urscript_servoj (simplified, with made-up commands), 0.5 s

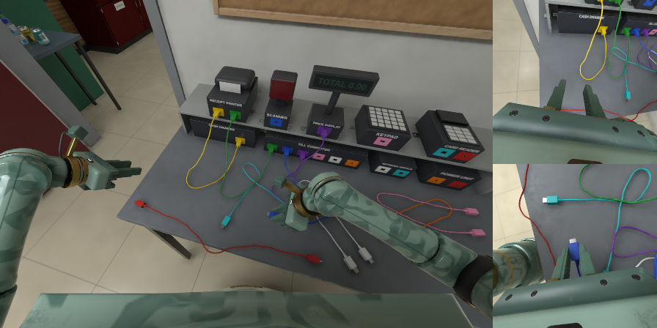R joints 24 38 -52 123 71 -90 16, 336 -89 90, 14 41 -90, 95 -31 1, 18. L joints -3 36 14 124 85 -92 8, 431 325 196, 58 -37 -72, -54 -84 0, 34. Torso joints 401. Base. Head 0 53. Camera 120 0 629, 60 0 -80, 0 -100 0
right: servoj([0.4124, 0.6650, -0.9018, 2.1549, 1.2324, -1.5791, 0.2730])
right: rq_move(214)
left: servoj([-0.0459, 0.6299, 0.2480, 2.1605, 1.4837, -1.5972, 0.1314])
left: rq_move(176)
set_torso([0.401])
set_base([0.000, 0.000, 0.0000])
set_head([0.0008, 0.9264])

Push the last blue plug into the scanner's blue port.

right: servoj([0.4510, 0.2733, -1.0655, 2.0509, 1.0227, -1.8136, 0.6327])
right: rq_move(255)
left: servoj([-0.0458, 0.6314, 0.2492, 2.1624, 1.4862, -1.5979, 0.1329])
